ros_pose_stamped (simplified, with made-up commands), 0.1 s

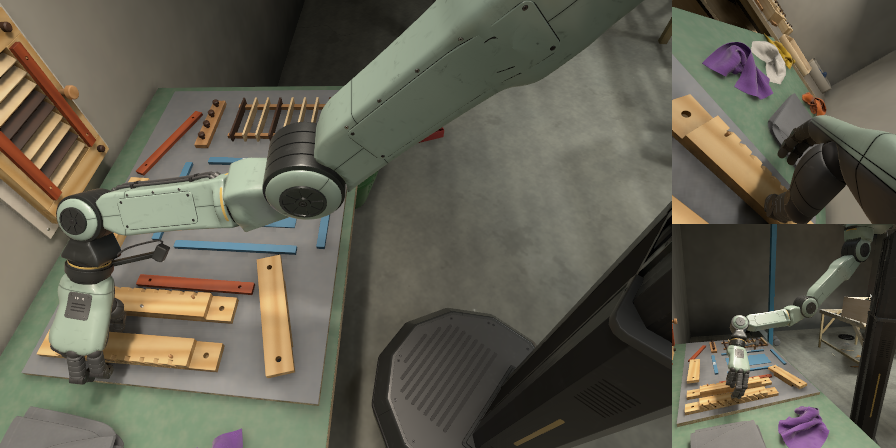R 525 535 79, 23 19 -96, -59 81 2, 58, tips 20 17 149, 31 95 150, 8 95 150, -14 48 80. Base. Camera 16 401 746, 44 -38 -81, -74 -66 -10
pose: {position: {x: 0.5251, y: 0.5351, z: 0.0794}, orientation: {x: -0.305, y: 0.940, z: 0.055, w: 0.139}}
gripper: {position: 0.0583}
thumb: {thumb_x: 0.0197, thumb_y: 0.0175, thumb_z: 0.1486}
index: {index_x: 0.0311, index_y: 0.0946, index_z: 0.1500}
middle: {middle_x: 0.0081, middle_y: 0.0951, middle_z: 0.1501}
ring: {ring_x: -0.0135, ring_y: 0.0483, ring_z: 0.0797}
base: {forward: 0.0000, left: 0.0000, turn_left: 0.000}

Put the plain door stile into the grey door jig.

pose: {position: {x: 0.5320, y: 0.5262, z: 0.0597}, orientation: {x: -0.297, y: 0.943, z: 0.057, w: 0.139}}
thumb: {thumb_x: 0.0198, thumb_y: 0.0176, thumb_z: 0.1487}
index: {index_x: 0.0311, index_y: 0.0953, index_z: 0.1500}
middle: {middle_x: 0.0081, middle_y: 0.0950, middle_z: 0.1501}
ring: {ring_x: -0.0135, ring_y: 0.0483, ring_z: 0.0792}
